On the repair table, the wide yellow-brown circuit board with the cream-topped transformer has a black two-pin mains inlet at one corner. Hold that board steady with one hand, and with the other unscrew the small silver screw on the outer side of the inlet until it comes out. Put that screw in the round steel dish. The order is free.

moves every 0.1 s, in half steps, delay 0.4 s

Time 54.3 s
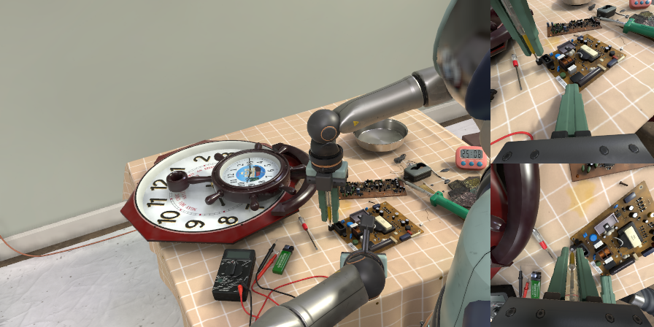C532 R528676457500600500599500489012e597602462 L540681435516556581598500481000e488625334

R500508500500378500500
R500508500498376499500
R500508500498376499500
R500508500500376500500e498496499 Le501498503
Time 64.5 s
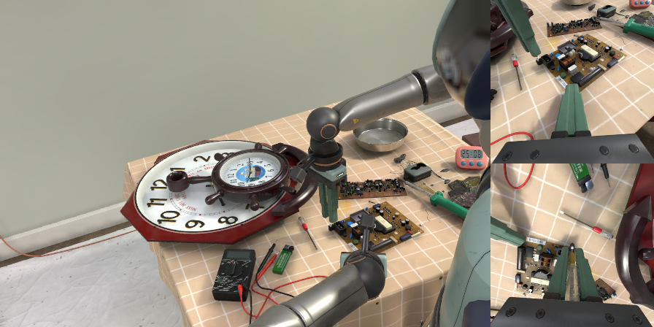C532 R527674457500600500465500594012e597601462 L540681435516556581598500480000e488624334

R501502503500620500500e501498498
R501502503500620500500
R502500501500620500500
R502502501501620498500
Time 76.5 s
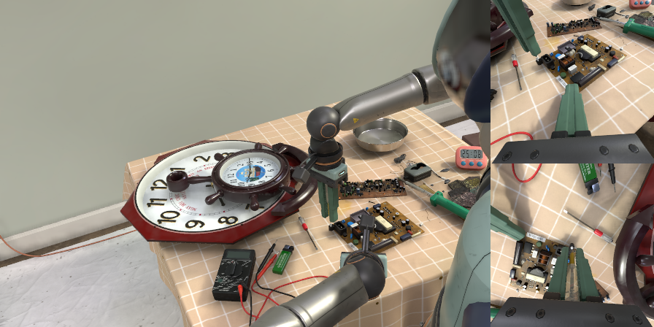C532 R527674457500600500455500589012e597601462 L541681435516556581598500480000e488625334

R501502503501620498500e501498498
R500502500502620501500
R500500500502618501500
R502502501500620500500
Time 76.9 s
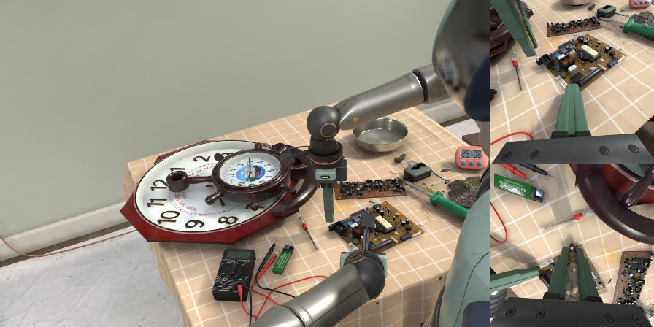C532 R527674457500600500541500591012e597601462 L541681435516556581598500480000e488625334

R501500503500620500500e501496498
R502502501500622500500
R500504500500620500500
R500506500500610500500
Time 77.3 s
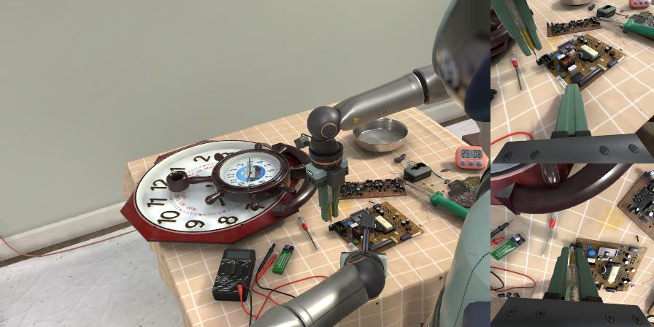C532 R528674457500600500597500525012e597601462 L541681435516556581598500480000e488625334

R499506502501570498500
R502506501500526500500
R505506498
R506504496500498500500
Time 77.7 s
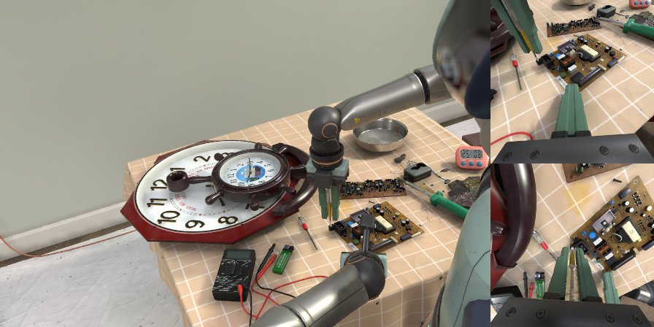C532 R528674457500600500581500442012e597601462 L541681435516556581598500480000e488625334

R503506499499494497500
R500508500499482497500
R499508502498442499500
R497506501498400499500e496494501 Le499500502
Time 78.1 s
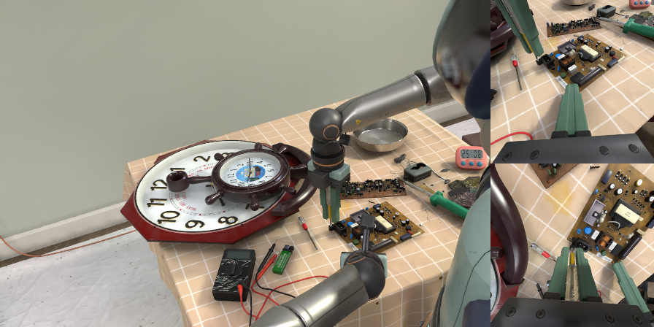C532 R528675457499600501574501433012e598601462 L541681435516556581598500480000e488625334

R497506501498380499500
R498506499500376500500
R498506499500376500500
R500506500498376499500
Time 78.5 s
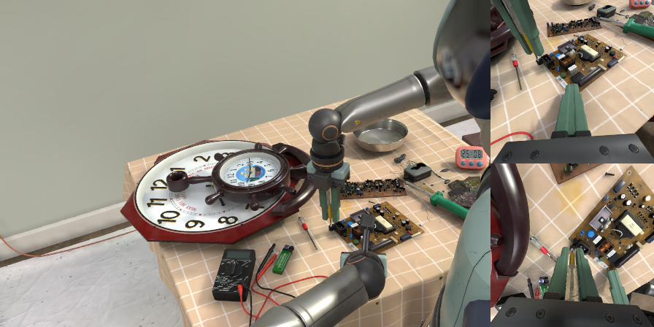C532 R528675457500600500594500467012e597601462 L541681435516556581598500480000e488625334

R501506498498376499500e499498497
R501506498498376499500
R501506498498376499500
R503506499498374499500
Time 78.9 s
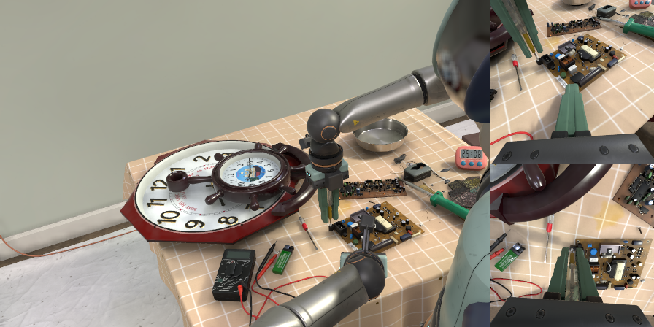C532 R527675457500600500585500553012e597601462 L541681435516556581598500480000e488625334

R503506499500376500500e501498498
R503506499501376498500
R504506499501376498500
R504506501500384500500
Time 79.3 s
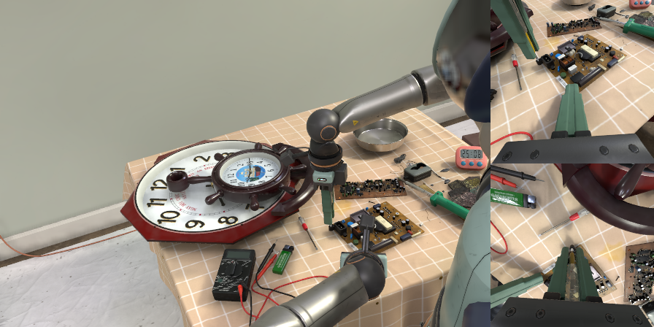C532 R527675457499600500512500599012e597601462 L541681435516556581598500480000e488625334

R504506501500424500500
hold
hold
hold
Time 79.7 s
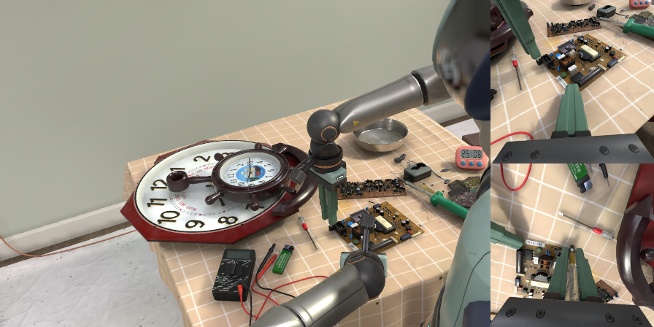C532 R527675456499600500431499573012e597601462 L541681435516556581598500480000e488625334

R503498503501502498500
R501490503501516498500
R499490502501556498500e498490499 Le501500503
R499496502500596500500e496494501
R499500504500616500500
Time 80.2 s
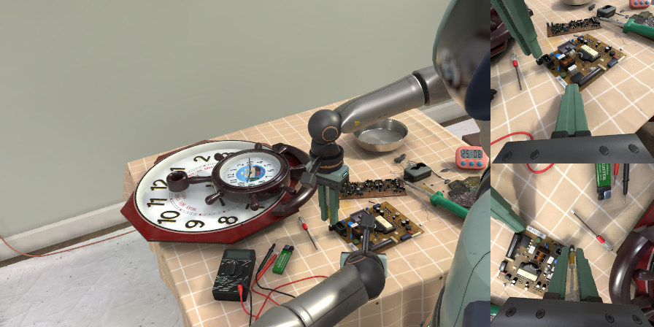C532 R527675456499600500424499565012e597601462 L541681435516556581598500480000e488625334

R501500503500620500500
R499500502500620500500
R501502503500620500500e499496497
R499502502500618500500
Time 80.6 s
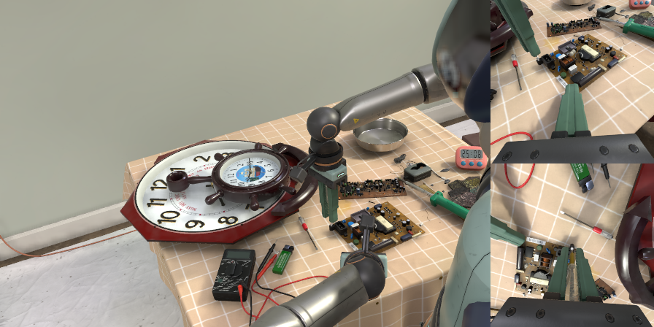C532 R527674457500600500464500593012e597600462 L541681435516556581598500480000e488625334

R499500502500620500500
R502500501500618500500
R502502501501618498500
R502502501501618498500
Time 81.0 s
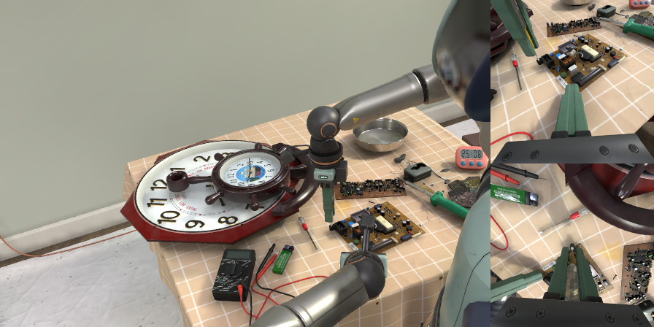C532 R528674457500600500551500586012e597600462 L541681435516556581598500480000e488625334

R502500501502620501500e500494500 Le501498503
R500504500500620500500
R498506499500612500500
R500508500500570500500
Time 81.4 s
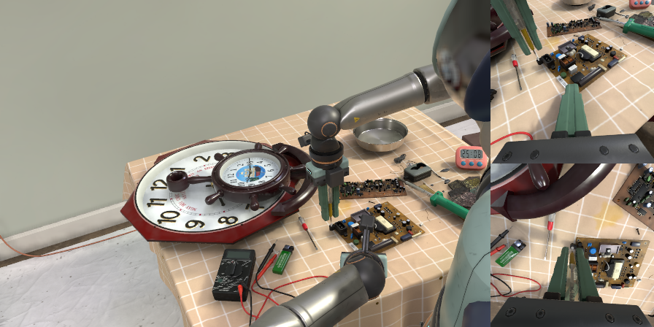C532 R528674457500600500599500514012e597601462 L541681435516556581598500480000e488625334

R502506501
R504506499500504500500
R505504498
R503506499498494499500
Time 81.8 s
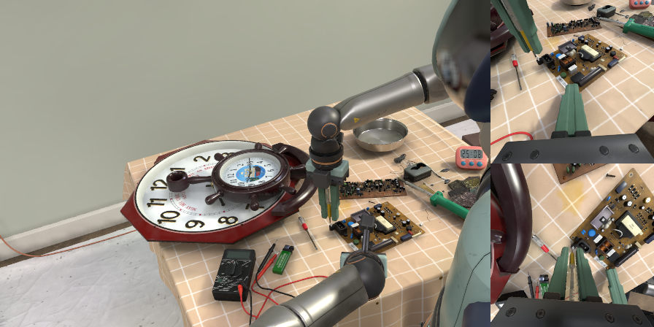C532 R528675457500600500577500436012e597601462 L541681435516556581598500480000e488625334

R499508502498480499500
R497508501499442497500
R497506501500402500500
R497506501500380500500
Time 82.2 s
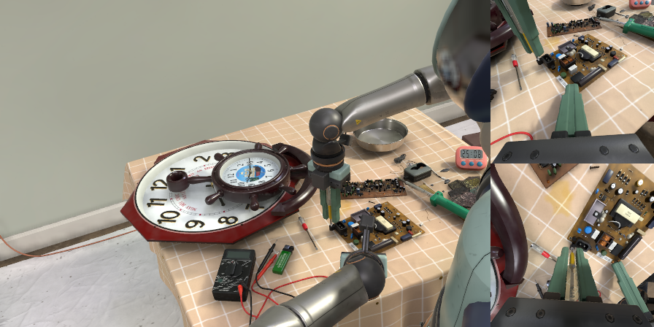C532 R528675457499600500574501433012e598601462 L541681435516556581598500480000e488625334

R497506501500376500500e496496501
R497506501500376500500
R497506501499376502500
R498506499499376502500
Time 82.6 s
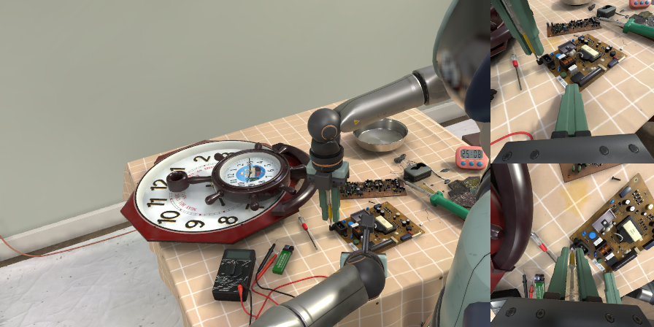C532 R528675457500600500597500477012e597601462 L541681435516556581598500480000e488625334

R498506499500376500500
R498506499500376500500e496496501 Le501500504
R498506499498376499500
R500506500498376499500
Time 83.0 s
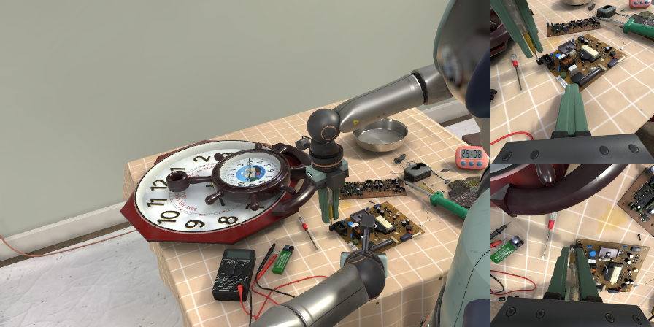C532 R528675457500600500578500562012e597601462 L541681435516556581598500480000e488624334

R500506500499374502500
R500506500499376502500
R500506500500386500500e498498499
R500506500500426500500
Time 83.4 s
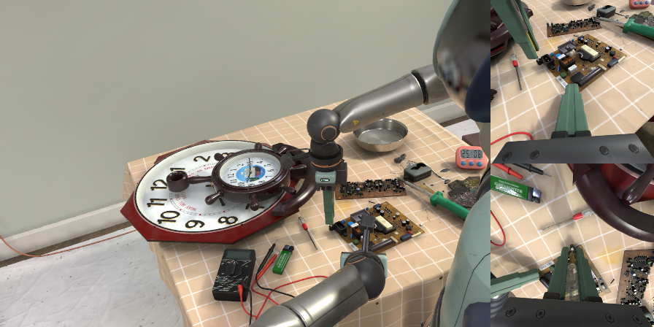C532 R527675457500600500501500600012e596601462 L541681435516556581598500480000e488624334

R500506500500470500500
hold
hold
R500498500500502500500
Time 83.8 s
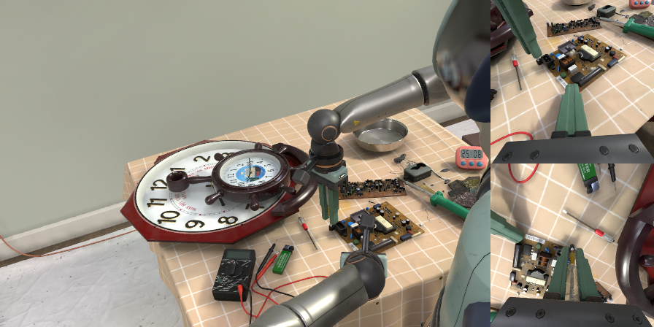C532 R528675457500600500427500568012e597601462 L541681435516556581598500480000e488624334

R499490502500514500500
R499490502500554500500
R499496502500598500500
R499500502500616500500e498496499 Le501500503
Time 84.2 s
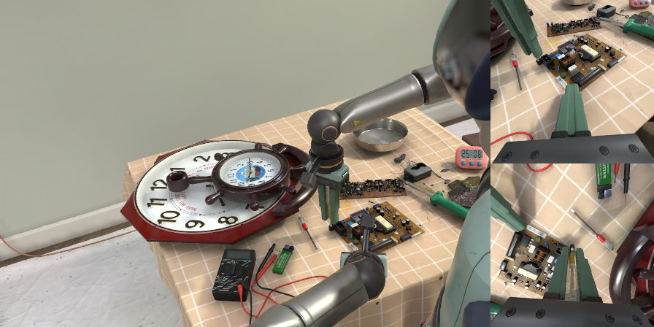C532 R528675456500600500424500565012e597601462 L541681435516556581598500480000e488624334

R499500504500618500500
R499500502500618500500
R501502503500620500500
R501502503500622500500
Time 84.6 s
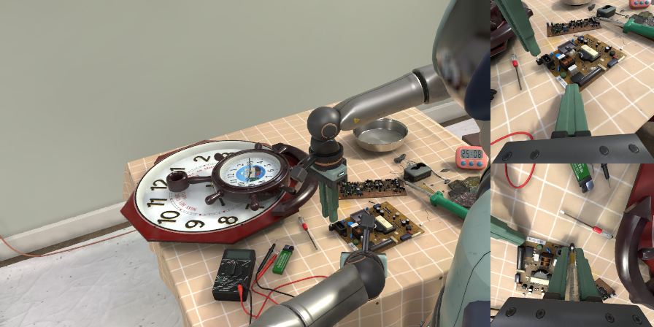C532 R528674457500600500465500594012e597600462 L541681435516556581598500480000e488624334

R501502503500620500500e501498498
R502500501501620498500
R500500500501620498500
R500502500500620500500
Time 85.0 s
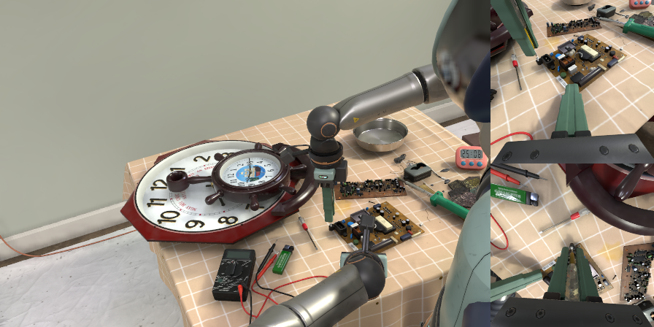C532 R527674457500600500551500586012e597601462 L541681435516556581598500480000e488624334

R502502501500620500500e505496498
R500504500500620500500
R498506499500610500500
R500508500501568498500
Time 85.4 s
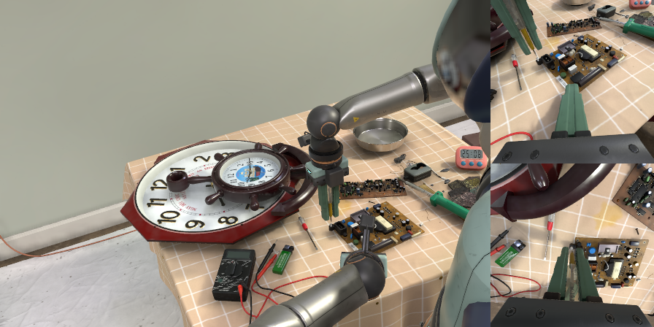C532 R528674457500600500599500514012e597601462 L541681435516556581598500480000e488624334

R502506501500526500500
R505504498
R506504496
R503506499501494498500
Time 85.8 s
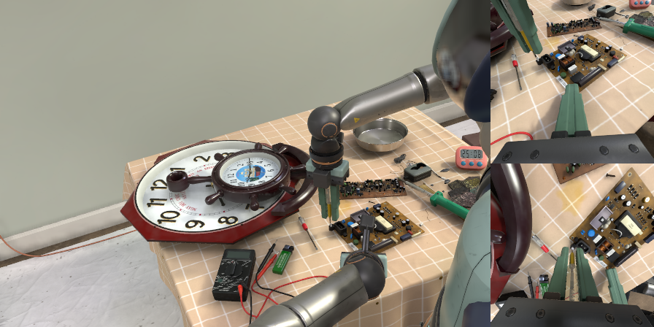C532 R528674457500600500577500437012e597601462 L541681435516556581598500480000e488624334

R499508502499480497500
R499508502498442499500
R499506502500402500500
R497506501500382500500e496496501
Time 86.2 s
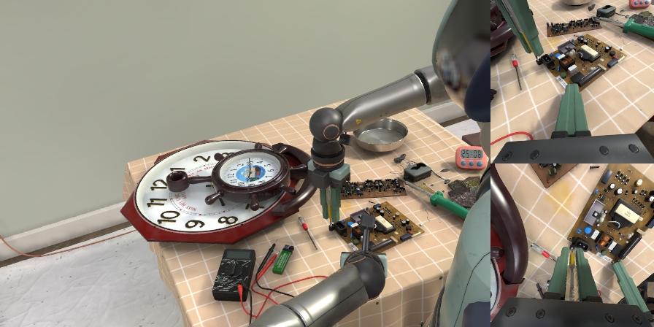C532 R528675457499600500574501433012e598601462 L541681435516556581598500480000e488624334

R497506501498376499500
R498506499498374499500
R500506500500376500500
R500506500500376500500
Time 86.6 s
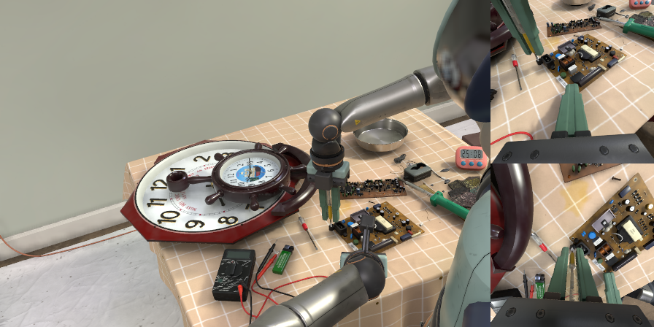C532 R528675457500600500597500477012e597601462 L541681435516556581598500480000e488624334

R500506500498378499500e497496501 Le501500504
R500506500498378499500
R500506500500376500500
R503506499500378500500
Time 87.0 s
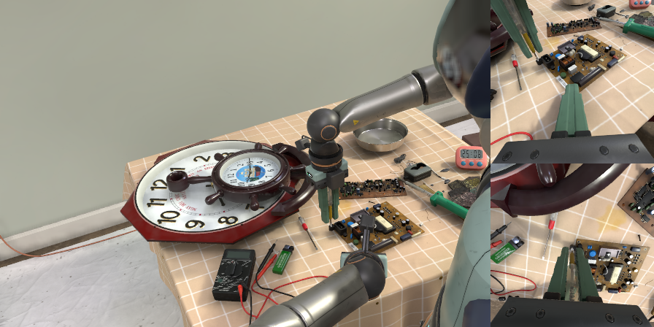C532 R527675457500600500578500563012e597601462 L541681435516556581598500480000e488624334

R503506499500376500500
R502506501500374500500e499498497
R502506501498384499500
R502506501501426498500
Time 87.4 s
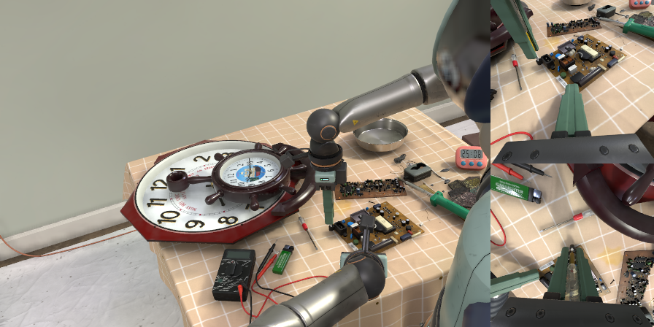C532 R527675457500600500501500600012e597601462 L541681435516556581598500480000e488624334

R502506501501472498500
hold
hold
R502502501500506500500
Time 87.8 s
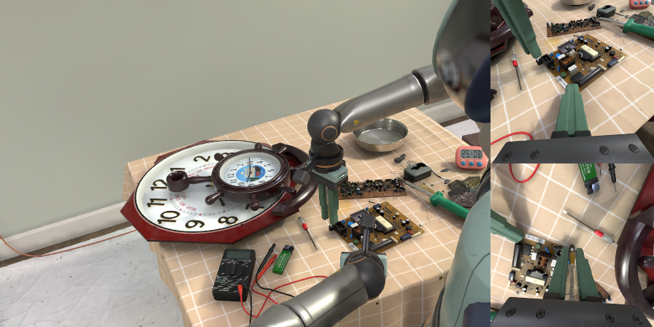C532 R527675456500600500426500568012e597601462 L541681435516556581598500480000e488624334

R500496500500508500500
R500476500
R499454502500496500500 L497510497
R499430502500488500500 L495488496
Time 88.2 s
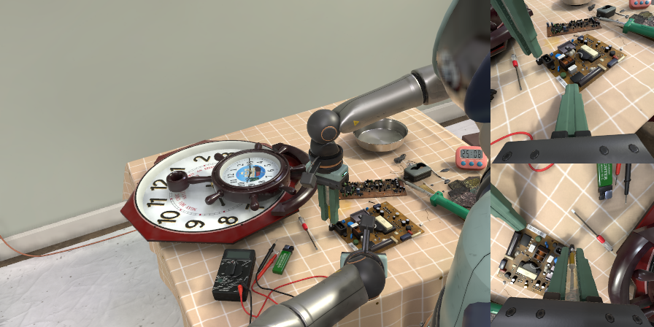C532 R527675456500600500423500563012e597601462 L541681435516556581598500480000e488624334

R500418494500482500500 L494462494500500500500
R498426463500478500500 L480438478516504497500
R495448430499476497500e485474501 L464434459532510493500
R491472406499478497500e471476503 L451438446543514486500
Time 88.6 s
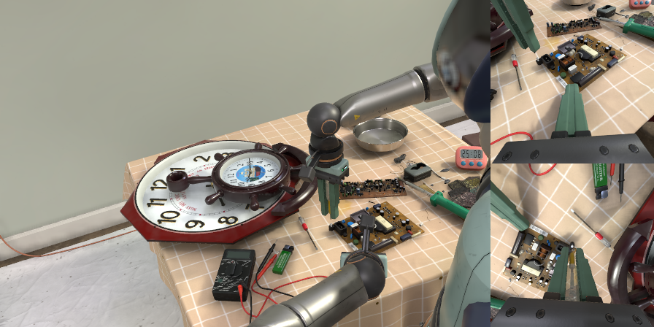C532 R528668456500600500423500564012e598599462 L540681434516556581598500481000e487623334

R494490398500480500500 L448444439550514484500
R494500398500482500500 L446450436550514484500
R494502411498484499500 L453458441543514486500
R496502428498488499500 L460470452534510489500
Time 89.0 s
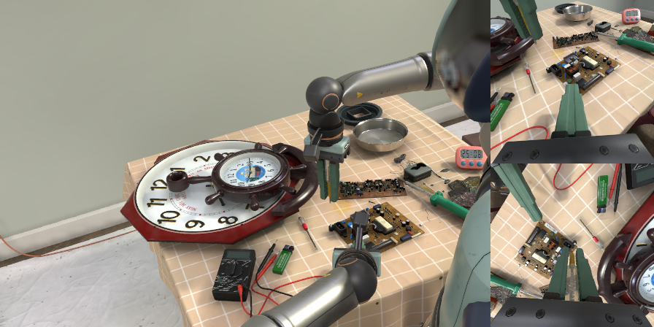C532 R527654446500600500414500550012e595595462 L535669428522543588597500476000e477628318

R497500450498492499500 L472480465524506492500
R499502472 L483488481515504495500
hold
R500500500 L500500500
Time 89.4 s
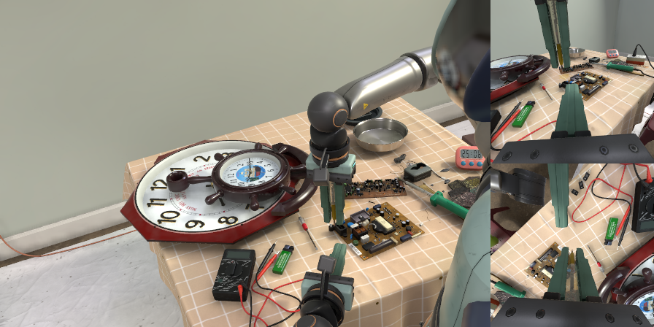C532 R526654425500600501408500538012e585592461 L524659415533509594594500466000e480647290

hold
L501500503500500500528
L503500510
L508500520
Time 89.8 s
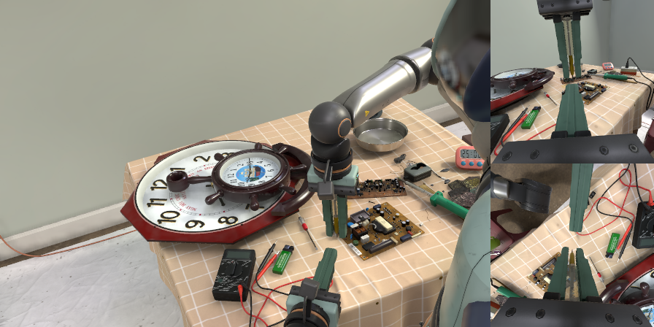C532 R525654420500600500407500536012e583592461 L521656412536500593593500464000e483651286

L511500527
L514502533
L513502534
L512500532
